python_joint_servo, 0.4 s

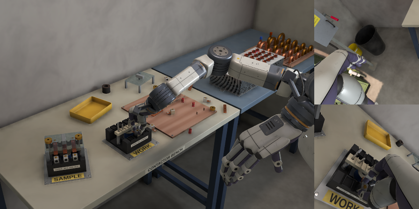R joints 101 34 -106 77 62 -88 99, 688 -291 72, 2 -3 -100, 57 -82 4, 5, tips 15 32 124, 16 60 125, 6 45 63, -10 43 56, -22 42 51. L joints 129 57 -84 88 91 -98 31, 527 337 390, 0 0 -100, -100 0 0, 96, tips 15 12 123, 21 -106 124, 4 -106 125, -13 -107 122, -28 -104 102. Torso joints 556. Base. Camera 836 896 904, -16 -84 -51, -99 17 3
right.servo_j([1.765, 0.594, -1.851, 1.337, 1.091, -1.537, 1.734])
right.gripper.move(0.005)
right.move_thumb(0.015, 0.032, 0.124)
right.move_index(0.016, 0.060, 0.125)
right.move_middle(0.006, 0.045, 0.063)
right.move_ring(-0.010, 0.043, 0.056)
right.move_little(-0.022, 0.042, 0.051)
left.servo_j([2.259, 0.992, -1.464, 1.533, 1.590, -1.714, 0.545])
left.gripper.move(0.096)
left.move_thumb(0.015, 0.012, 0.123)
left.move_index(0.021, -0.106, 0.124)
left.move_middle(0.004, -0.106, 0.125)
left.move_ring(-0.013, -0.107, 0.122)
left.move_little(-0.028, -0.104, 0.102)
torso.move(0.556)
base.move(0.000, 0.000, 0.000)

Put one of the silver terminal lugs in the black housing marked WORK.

right.servo_j([1.761, 0.594, -1.851, 1.336, 1.088, -1.534, 1.735])
right.gripper.move(0.000)
right.move_thumb(0.017, 0.042, 0.121)
right.move_index(0.018, 0.050, 0.122)
right.move_middle(0.006, 0.046, 0.063)
right.move_little(-0.021, 0.041, 0.052)
